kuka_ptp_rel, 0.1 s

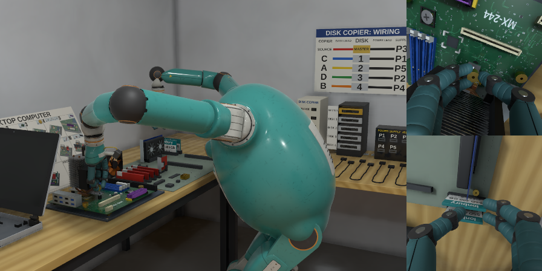R joints 86 99 -49 92 -78 98 -156, 480 -472 139, -2 0 -100, 99 -10 -2, 24, tips 0 -21 146, 12 20 146, -12 20 147. L joints 122 82 -95 112 -75 65 141, 498 210 65, 6 -20 -98, 5 98 -19, 7, tips 0 14 145, 12 -10 146, -12 -10 146. Torso joints 378. Base. Camera -87 1540 500, 17 -97 -19, -98 -18 -1

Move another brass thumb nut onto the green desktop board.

R: GRIP(23.8)
L: PTP_REL {A1 0.41, A2 -0.83, A3 -0.18, A4 -0.19, A5 -0.38, A6 0.97, A7 0.86}
L: GRIP(0.0)
